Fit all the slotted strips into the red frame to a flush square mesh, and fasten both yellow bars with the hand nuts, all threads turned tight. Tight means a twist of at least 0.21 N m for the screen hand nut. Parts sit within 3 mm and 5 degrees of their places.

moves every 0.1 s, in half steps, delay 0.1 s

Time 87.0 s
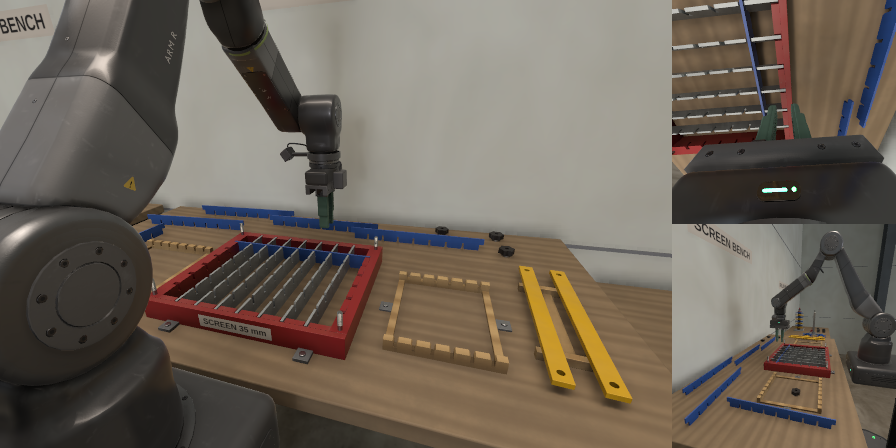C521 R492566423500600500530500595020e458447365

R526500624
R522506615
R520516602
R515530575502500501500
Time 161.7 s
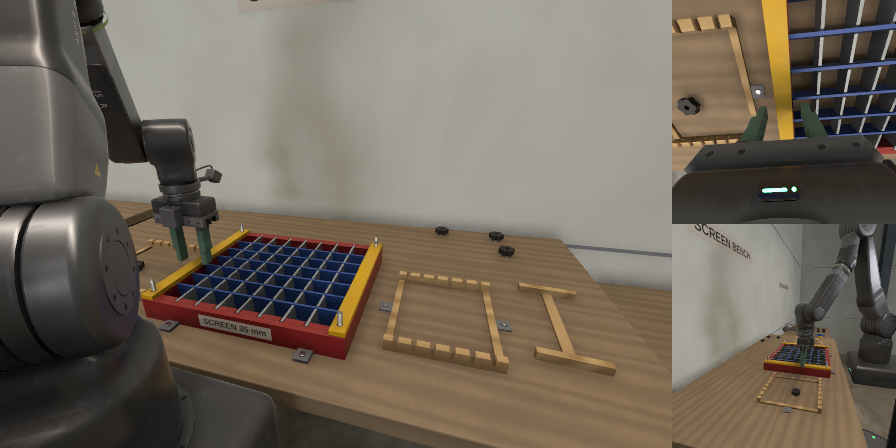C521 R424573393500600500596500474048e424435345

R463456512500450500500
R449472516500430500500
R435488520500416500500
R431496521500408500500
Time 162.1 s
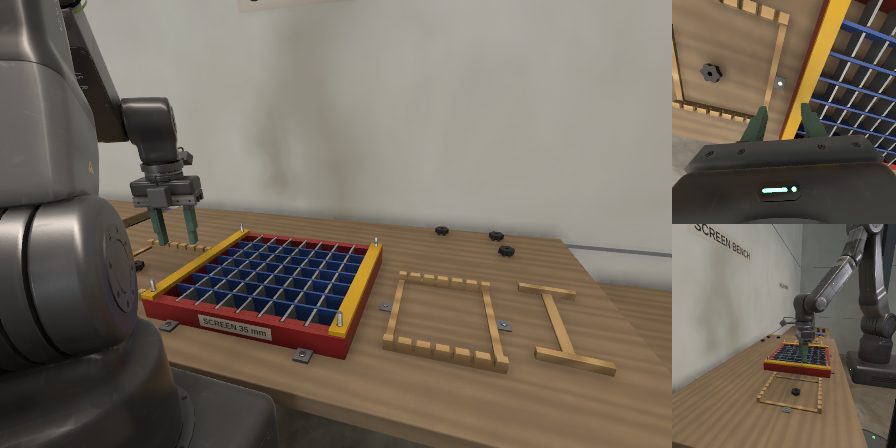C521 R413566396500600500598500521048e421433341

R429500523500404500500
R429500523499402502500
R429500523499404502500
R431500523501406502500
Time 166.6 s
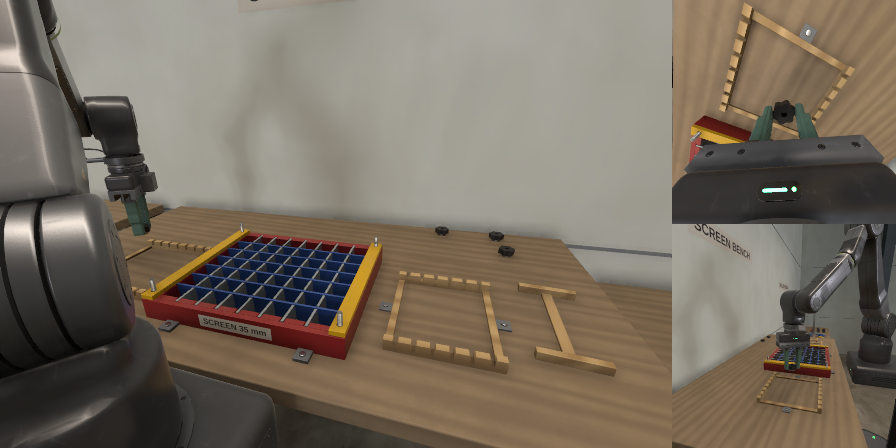C521 R397564412500600500463500593031e414439350

R622498559500404500500
R624500560502402499500
R618502558502404499500
R603506547501418498500
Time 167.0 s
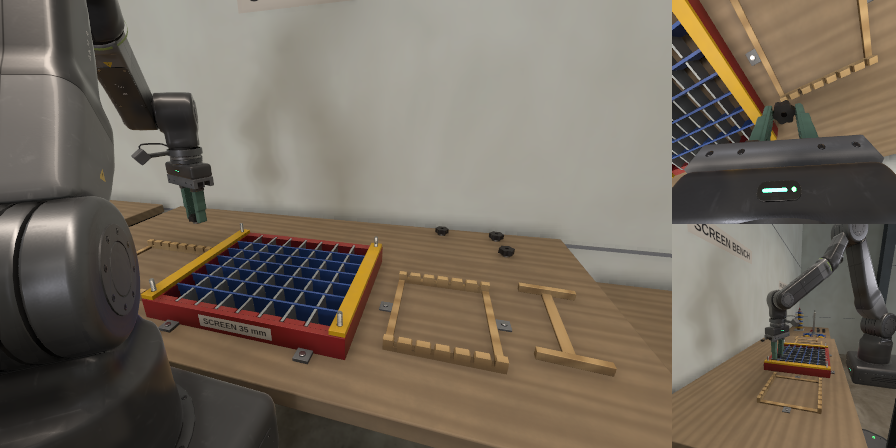C521 R422564425500600500411500546031e425442359

R581512537501434498500
R549514523502458501500
R524512509502480501500
R508508500
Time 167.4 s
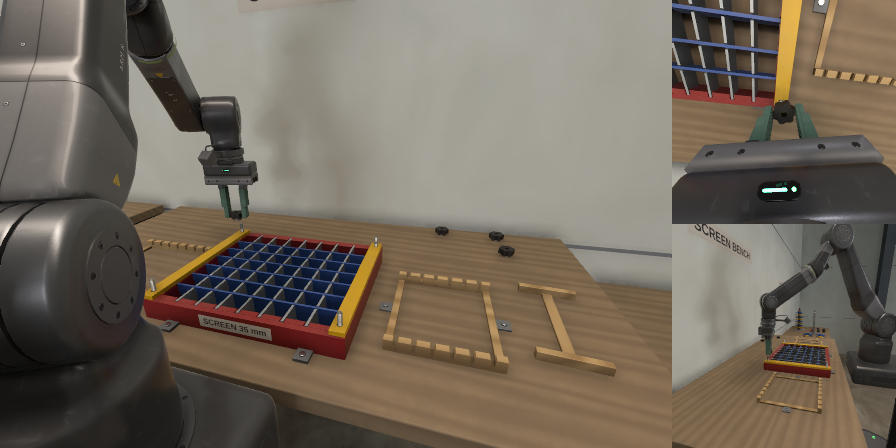C521 R437567432500600500400500507031e431445365

R501502498
R499498498500498500500
R501498498
R501498498500500500500
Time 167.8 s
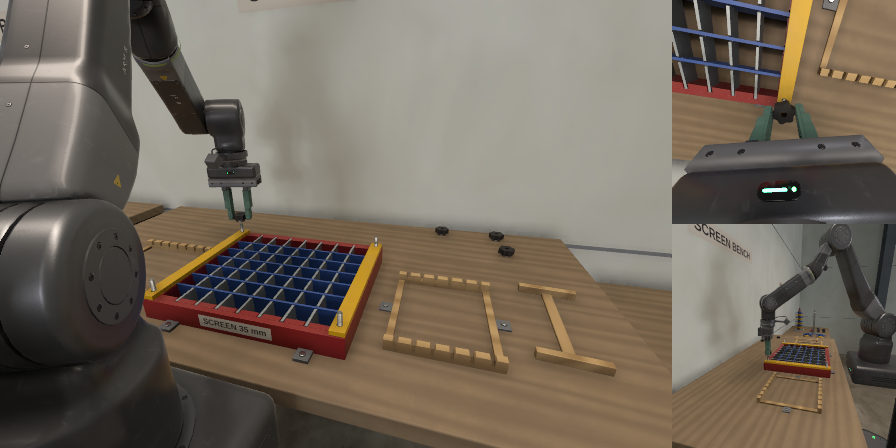C521 R438567433500600500400500505031e431446365

R501500498
R501502498
R501506498
R501508498
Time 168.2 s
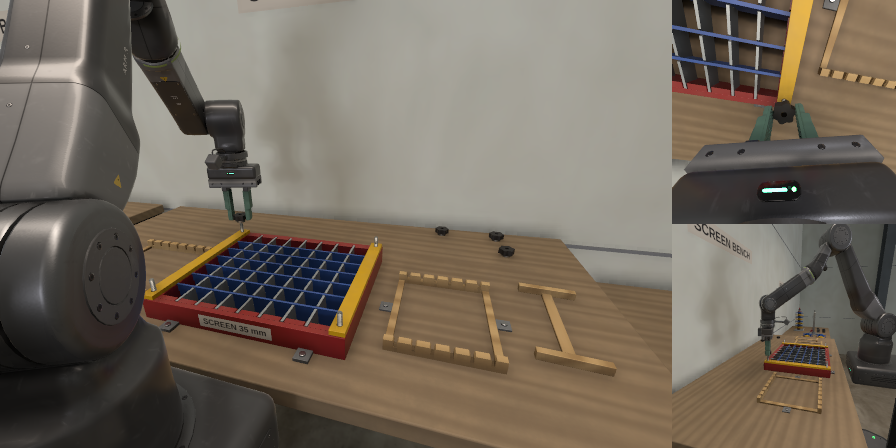C521 R438568433500600500400500505031e431446365

R501510498
R501512498
R501514498
R501514498
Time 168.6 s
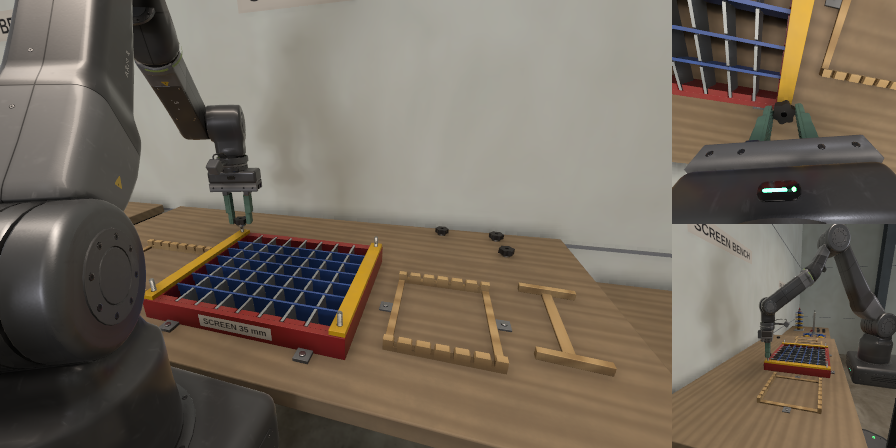C521 R438571433500600500400500505031e430447367

R501514496
R501510496
R502504499
hold
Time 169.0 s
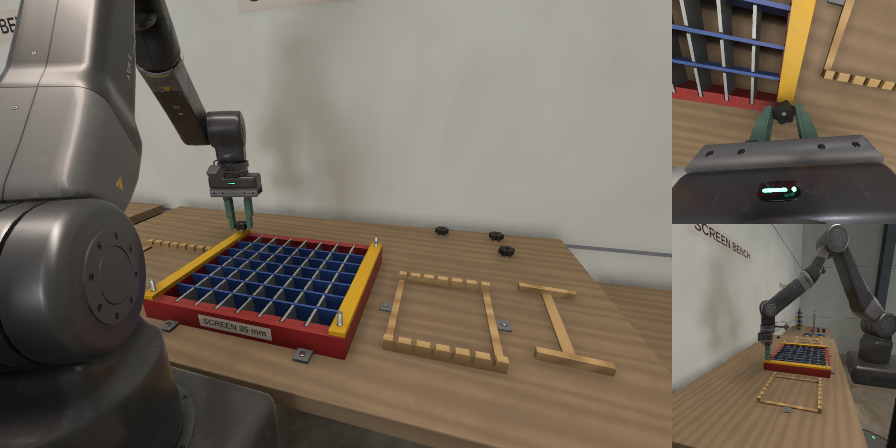C521 R437573433500600500400500505031e430448368

hold
R502502499500530500500
R502502499500564500500
R503502497500592500500
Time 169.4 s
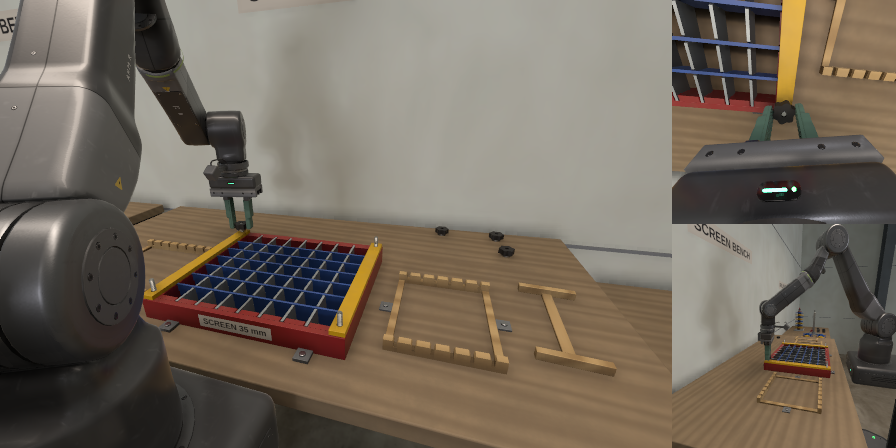C521 R437573433500600500404500527031e430448368

R503502497500610500500
R503502497500620500500
R503502497500622500500
R501502496500622500500
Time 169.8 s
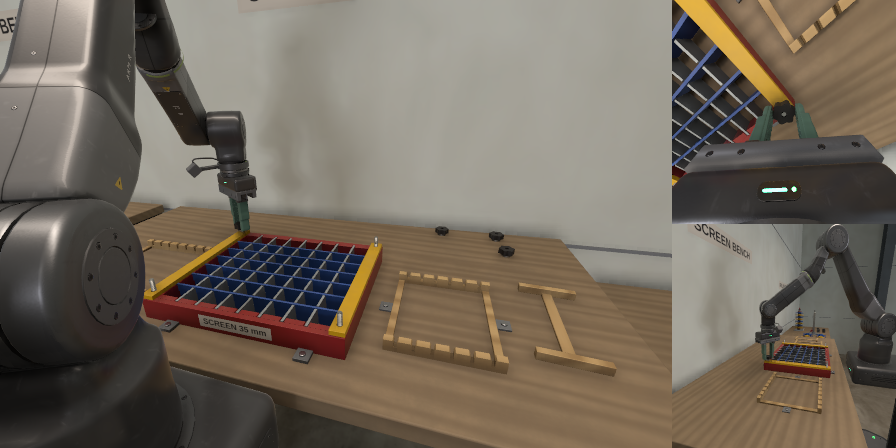C521 R438573433500600500456500590031e430448368

R501502496500622500500
R501502496500622500500
R503502497500622500500
R501502496500622500500
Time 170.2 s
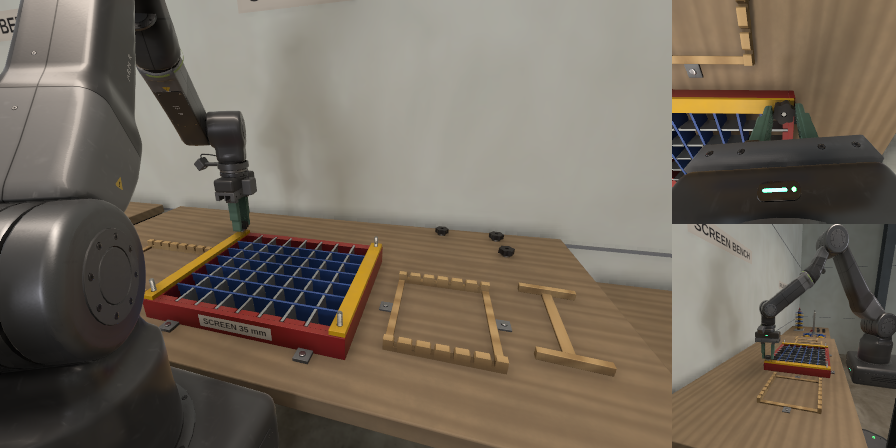C521 R438573433500600500542500591031e430448368

R501502498500624500500
R501502498500624500500
R501502498500622500500
R501502498500622500500
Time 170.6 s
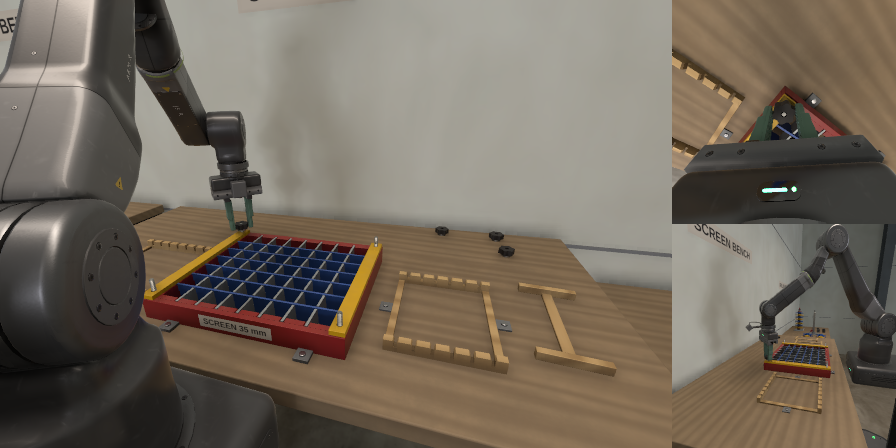C521 R437574433500600500597500524031e430448368

R501502498500622500500
R501502498500622500500
R502502499500622500500
R502502499500622500500
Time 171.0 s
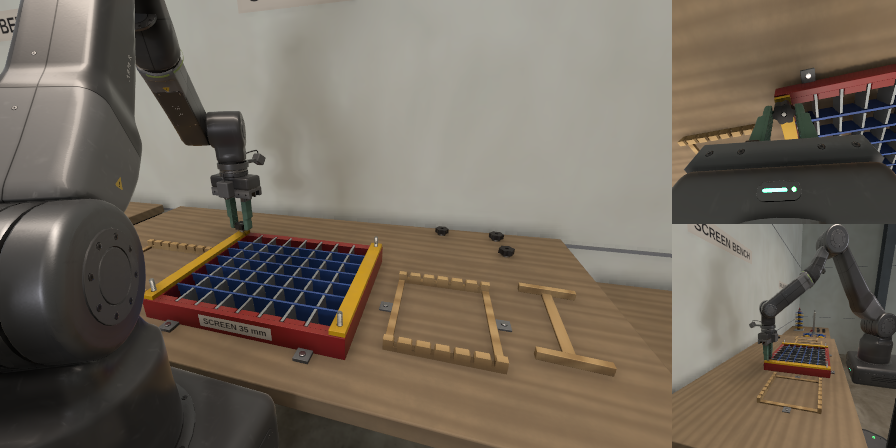C521 R437574433500600500579500439031e430448368

R502502499500622500500
R502502499500622500500
R502502499500622500500
R502502499500622500500
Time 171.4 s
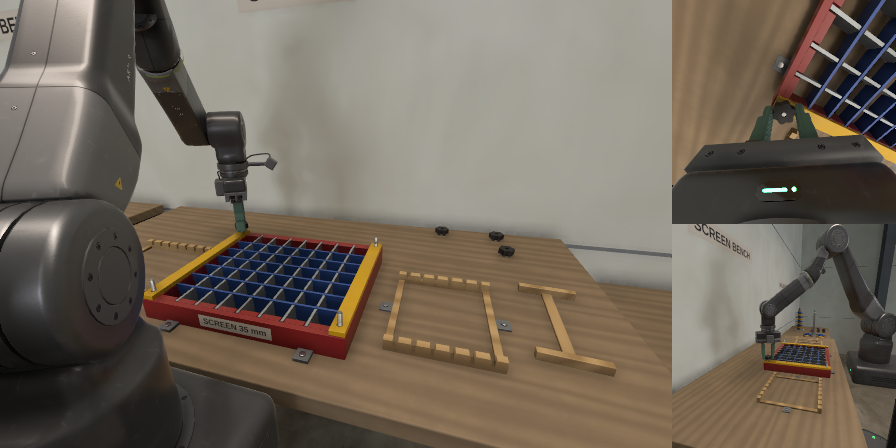C521 R437574433500600500503500400031e430448368

R502502499500622500500
R502502499500622500500
R502502499500620500500
R502502499500604500500
